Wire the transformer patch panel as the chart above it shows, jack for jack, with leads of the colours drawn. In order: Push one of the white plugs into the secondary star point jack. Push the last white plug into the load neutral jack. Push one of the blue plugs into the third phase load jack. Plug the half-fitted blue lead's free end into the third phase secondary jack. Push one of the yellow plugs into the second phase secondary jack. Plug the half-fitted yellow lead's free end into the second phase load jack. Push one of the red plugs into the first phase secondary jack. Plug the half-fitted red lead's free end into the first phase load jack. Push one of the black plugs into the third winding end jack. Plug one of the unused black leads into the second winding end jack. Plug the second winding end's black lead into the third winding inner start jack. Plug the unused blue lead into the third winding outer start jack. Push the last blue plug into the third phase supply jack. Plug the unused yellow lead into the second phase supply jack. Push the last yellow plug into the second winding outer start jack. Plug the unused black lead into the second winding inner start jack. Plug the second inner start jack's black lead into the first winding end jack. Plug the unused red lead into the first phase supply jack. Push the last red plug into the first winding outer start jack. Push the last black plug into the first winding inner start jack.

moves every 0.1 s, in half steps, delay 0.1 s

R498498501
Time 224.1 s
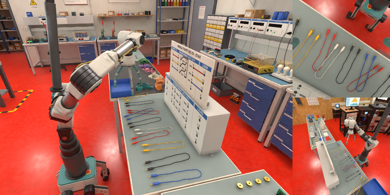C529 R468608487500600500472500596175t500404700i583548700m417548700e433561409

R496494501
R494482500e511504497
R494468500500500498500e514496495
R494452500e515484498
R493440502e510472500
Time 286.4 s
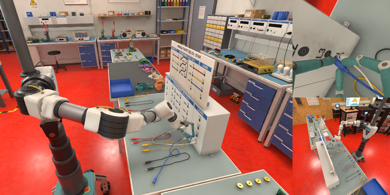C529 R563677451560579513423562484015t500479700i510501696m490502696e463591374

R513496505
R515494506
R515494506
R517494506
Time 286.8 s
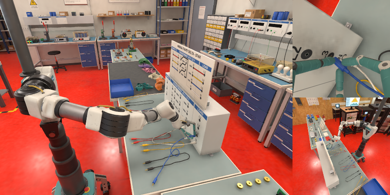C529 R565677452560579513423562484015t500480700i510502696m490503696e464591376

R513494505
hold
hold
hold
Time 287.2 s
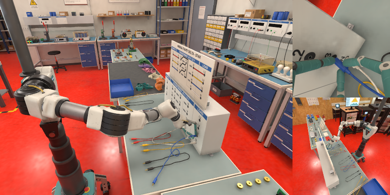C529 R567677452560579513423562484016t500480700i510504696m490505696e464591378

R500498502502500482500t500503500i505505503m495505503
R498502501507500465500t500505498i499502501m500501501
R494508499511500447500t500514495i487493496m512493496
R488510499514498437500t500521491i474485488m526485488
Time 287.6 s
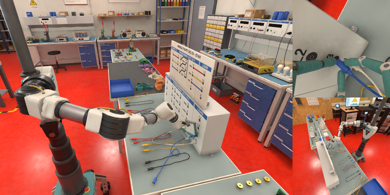C529 R568676452568572514430570485016t500484698i511507698m488507698e464593376

R480510499515498432500t500517493i474486488m526486488e455614456
R476512498515496430500t500488506i505506503m496505503e452616468
R466516496517496430500t500483508i507509504m494508504e451614480
R458520494517496432500t500485506i508510503m493509503e454606495
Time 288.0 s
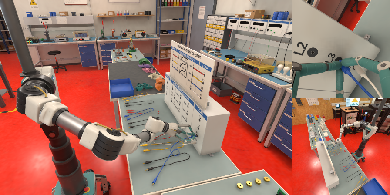C529 R567676452589541518460591491010t500489698i511503698m489504698e458610369

R458522496516496438500t500498500i504505501m497505501
R463518499511496447500t500503499i500499500m500499500
R473510501507496465500i498498499m502498499
Ri498498499m502498499
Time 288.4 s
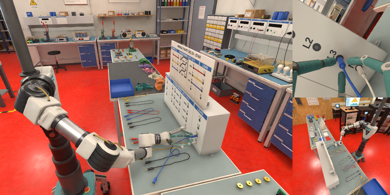C529 R562678451597509521491600498023t500483700i516510700m484510700e451625369

hold
R496498501500500498500
hold
hold
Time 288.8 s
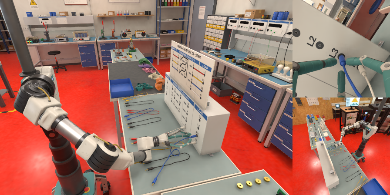C529 R561678451597504522497600499021t500484700i515509699m486509699e450628370

Rt500506500i496497500m504497500
R498498500
R498500500t500506500i496498500m504498500
R500500498t500506500i496498500m504498500
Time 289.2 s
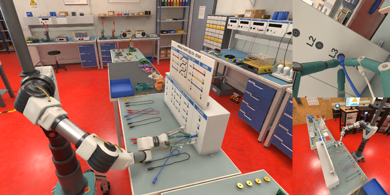C529 R561678451597504522497600499011t500489700i511506699m489506699e450628370

R502496500t500506500i496498500m504498500
R505492503t500505500i496498500m504498500
R511490505t500500499i500499500m504497500
R517490504t500505498i494496498m505497498
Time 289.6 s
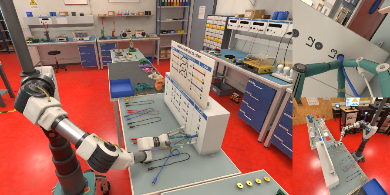C529 R561678451597504522496600499004t500495700i509505700m493505700e450628370

R522492503t500510496i488493495m510494495
R522492501t500513495i483491493m515492493
R528490503t500512496
R533490502
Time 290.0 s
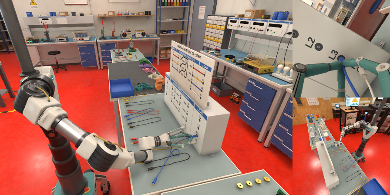C529 R563678451597504523496600499002t500497698i509505699m493504699e451628371

R533490502
R526494502
hold
hold
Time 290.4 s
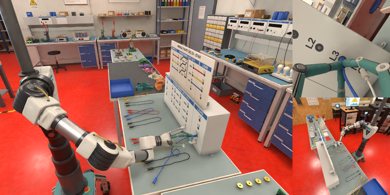C529 R564677451597504523496600499001t500498698i508505699m492504699e451628372

R515494498t500507497i487493495m513493495
R503494495t500496500i497498498m503499498
R490492491t500483501i508505500m491505500
R474488489500502502500t500480502i512508501m488508501
R453482488499500504500t500485501i512508501m488508501e491484461
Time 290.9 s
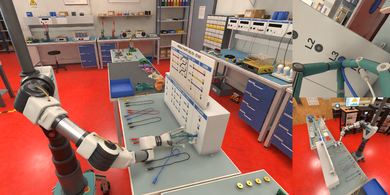C529 R564677451597504523496600499009t500490699i509505698m489505698e451627371

R437476486498500508500t500495500i506503500m494504500
R426458484498500516500i501501500m499501500
R417444477497502528500
R408428456503504546500
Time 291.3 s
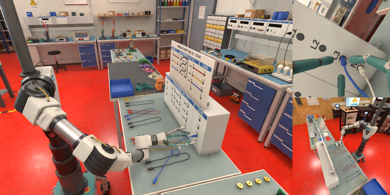C529 R556674448597509522492600498035t500476700i521512699m479512699e449624363

R403426433513508563500e457400382
R406436413530516578500e447392382
R416452407545528585500e445398398
R430468417557544586500e455414425
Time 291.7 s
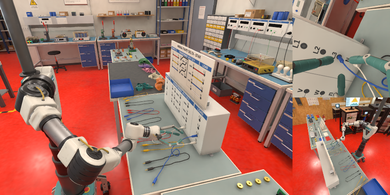C529 R542665438591537519462592505035t500476699i520512699m479512699e443610345

R447480431563558586500
R460488447564570582500
R468492455561580579500
R473494460553588577500
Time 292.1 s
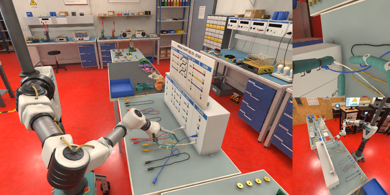C529 R531663425570570515433557547035t500476699i520512699m480512699e437598336

R477494461545594575500
R478494464538598571500
R478496466530602569500e537478534
R479498468521606565500e541480541
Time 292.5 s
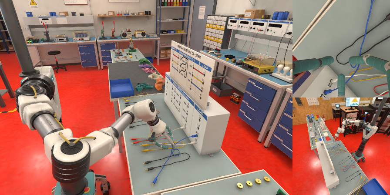C529 R526664417542590509455512588035t500476699i520512699m480512699e440594338

R481498468513608563500
R483500469503612561500
R485500469494612558500
R484502471484614556500
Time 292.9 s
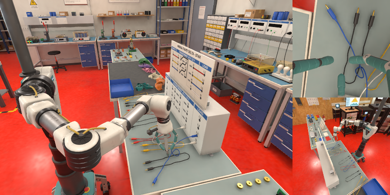C529 R521665411511599503513496599035t500476699i520512699m480512699e447591345

R484502471476612554500e554496581
R484504473467610549500
R486504474462604546500
R487504476459590539500
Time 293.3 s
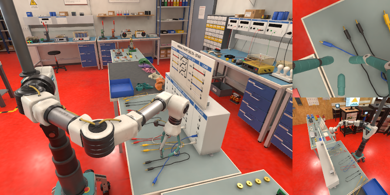C529 R517666406478597496568518571035t500476699i520512699m480512699e456590358

R488504481461574532500e541490584
R489502485468554523500e532480570
R492498490475538517500e523478557
R495496495485522509500e515486539
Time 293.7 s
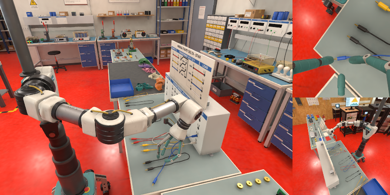C529 R514667402455589491584545529035t500476699i520512699m480512699e462589371

hold
hold
hold
hold
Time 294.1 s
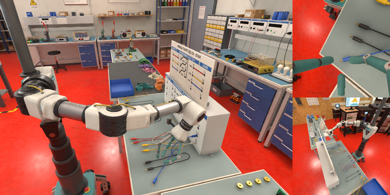C529 R514666401451586490585550517035t500476699i520512699m480512699e464587375

hold
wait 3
B503497500
B512488500
B522478500
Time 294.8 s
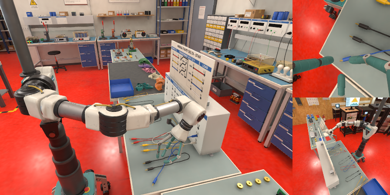C529 R514666401451587490585550517035t500476699i520512699m480512699e464587375

B527473500
B524476500
B513487500
hold
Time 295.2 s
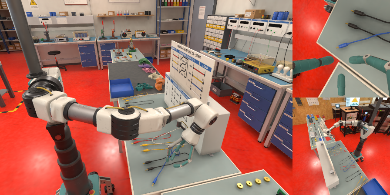C529 R527667394451586490585550518035t500476699i520512699m480512699e476587368

hold
R489488520
hold
hold
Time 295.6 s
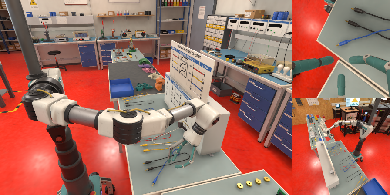C529 R527666394451587490585550518035t500476699i520512699m480512699e477587368

hold
hold
hold
hold
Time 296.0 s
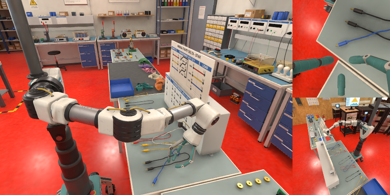C529 R527666394451587490585550517035t500476699i520512699m480512699e477587368

hold
hold
R486506505500488498500t500503500i497498500m503498500
R475518508499476498500t500511497i487492496m513493496
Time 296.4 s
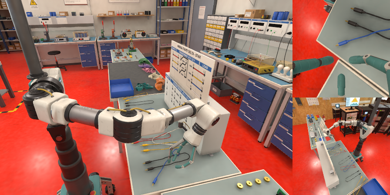C529 R527666394451587490585550518035t500476699i520512699m480512699e477587368

R462532513497458497500t500502500i499499500m501499500
R450544518496446499500i503501501m498501501
R441556522493434502500
R432566524492426506500e500524502
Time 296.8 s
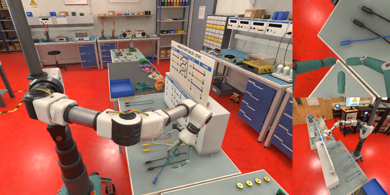C529 R523671395455587480581549533026t500481699i516509699m484510699e476588365

R430570524491422510500
R431574522490424514500e505520520
R436572517488434516500e507514529
R446568511488446514500e509516531
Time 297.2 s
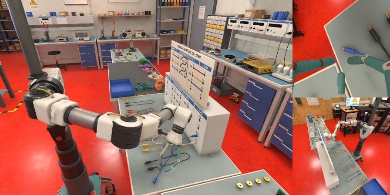C529 R513682397464584458558555560028t500480699i518510699m483510699e476592366

R460562502493464511500e505522522
R473558493
R486550490500492502500
R492542492
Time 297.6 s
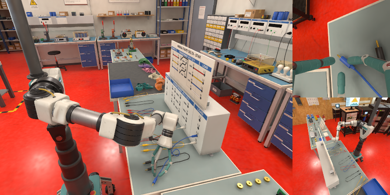C529 R506693397471579446538561569028t500480699i518510699m483510699e477595370

R495532497
R496526499
R496516501
hold
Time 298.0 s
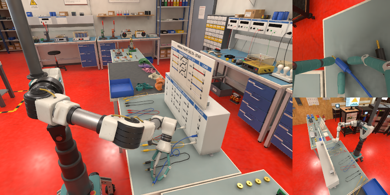C529 R505700395471579446537561570028t500480699i518510699m483510699e477599370

Rm499502501
Ri500503501
Ri500504501m499503501
Rm499504501
Ri474488490m526487490
Ri474487489m526487489
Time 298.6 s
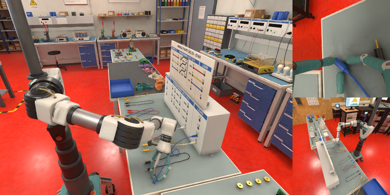C529 R505700396472579446537561570025t500480699i516507698m484508698e477599370

Ri480490491m520490491
Ri482499493m518499493
Ri482500494m518501494
Rt500499500i482500494
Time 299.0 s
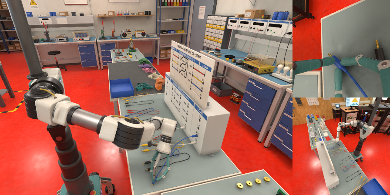C529 R505701395471579446537561570015t500479700i510500696m490500696e477599370

Rt500501500
Rt500501500m518498494
hold
hold
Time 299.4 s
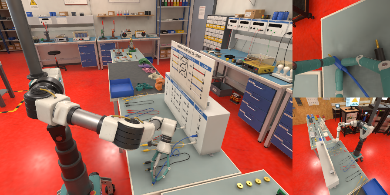C529 R505701395471579446537561570015t500480700i510501696m489501696e477599370

R499476506502498499500
R501454513505494497500
R506434532514486493500
R510424552524476487500e494452466
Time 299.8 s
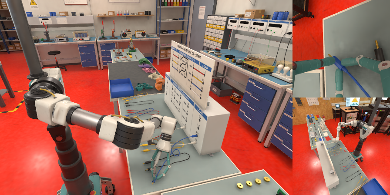C529 R506697397473580447536560572015t500480700i510501696m489501696e477598369

R516422576533464482500e490448458
R521426596541454475500e486452455
R525434613545442468500e485464459
R530440627545432462500
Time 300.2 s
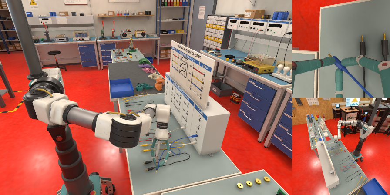C529 R510686410492591459525541588015t500480700i510501696m489501696e476590363

R534448638539420460500
R534454643531410460500
R537462649516398463500e507498514
R539468650503388464500e516494537
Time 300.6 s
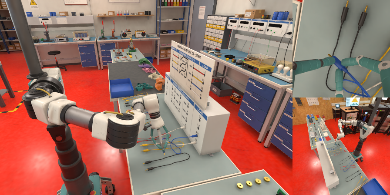C529 R519679433526595484489520597015t500480700i510501696m489502696e474587360

R539476650486382466500e524490562
R538480646473380468500e525486572
R540486638462382470500e527480589
R542492630454386470500e524476593
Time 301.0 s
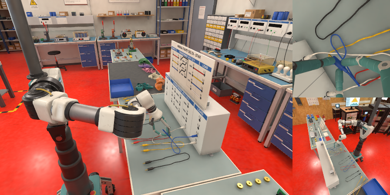C529 R527674458548588502436533569015t500480700i510501696m489502696e478585369

R547498619451396471500e520478594
R551502608455408474500e515478590
R557504593460426478500
R561506577467442482500
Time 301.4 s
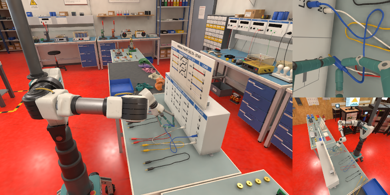C529 R536674478557582510418556513015t500480700i510501696m489502696e482581385

R560510558477458486500
R559510544484470490500
R552512530491482494500
R544510521495490495500
